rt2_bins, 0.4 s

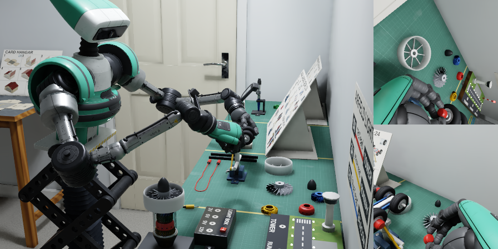R 566 -140 152, 1 50 -86, 97 21 14, 6, tips 15 34 124, 24 59 126, 6 51 124, -10 42 57, -22 42 52. L 591 55 150, 7 -100 4, -61 -1 79, 7, tips 15 -36 124, 24 -62 126, 6 -53 124, -10 -42 60, -21 -40 55. Base. Camera 760 -1403 617, -24 93 -29, 97 25 -2

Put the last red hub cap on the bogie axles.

0 128 128 128 128 128 128 255 128 128 128 128 128 128 128 128 128 128 128 128 128 128 128 128 124 127 128 128 128 255 128 128 128 128 128 128 128 128 128 128 128 128 128 128 128 128 128 128
